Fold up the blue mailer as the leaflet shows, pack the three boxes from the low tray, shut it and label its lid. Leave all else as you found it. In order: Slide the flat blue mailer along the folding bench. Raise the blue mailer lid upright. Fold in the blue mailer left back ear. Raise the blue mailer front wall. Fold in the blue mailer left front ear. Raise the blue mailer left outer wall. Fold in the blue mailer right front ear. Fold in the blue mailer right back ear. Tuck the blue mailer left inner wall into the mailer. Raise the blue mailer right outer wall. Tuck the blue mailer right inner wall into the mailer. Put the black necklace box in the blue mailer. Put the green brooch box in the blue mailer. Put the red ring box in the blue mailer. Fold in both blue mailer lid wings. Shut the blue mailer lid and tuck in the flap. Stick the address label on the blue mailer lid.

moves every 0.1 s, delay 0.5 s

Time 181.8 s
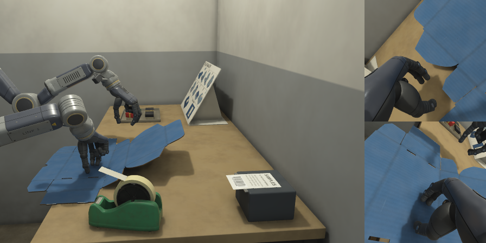C516 R428600483501600500513500599041t516518624i524574625m506574625r491540566l479539560e361568426 L446581546491600501401491509040t515481625i523426625m506426625r490460566l479461560e358563536

Rt500499501i500498500m500504501l500500498
R498517498t500497501i500499500r499501497l500501498
Rt500496502i500500501m500503501r499501499
Rt499495502r499502500l500501500
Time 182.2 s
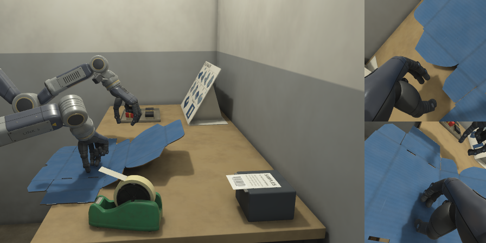C516 R428600484501600501513499599031t516525623i524573624m506568623r491540563l479539557e361568426 L446581546491600501401491509040t515481625i523426625m506426625r490460566l479461560e358563536

Rt499494502r500501501l500500501
Rm500501500r500500502l500499502 L501505499
R498518497i500501500r500500503l501499502 L502514496
Rt499494501m500501500l501499502 L503523494
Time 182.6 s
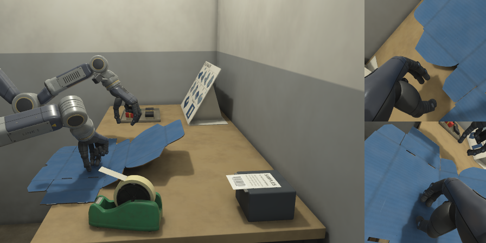C516 R428600484501600501513498599029t516528623i524573624m506571624r491540560l479540554e361568426 L446581546491600501401491509040t515481625i523426625m506426625r490460566l479461560e358563536

Rr500500502 L503527495
Ri499501501l500500501 L501527497
Rt499493502m500501501r500500501l500500501 L499526497
Rr500500501 L495523495
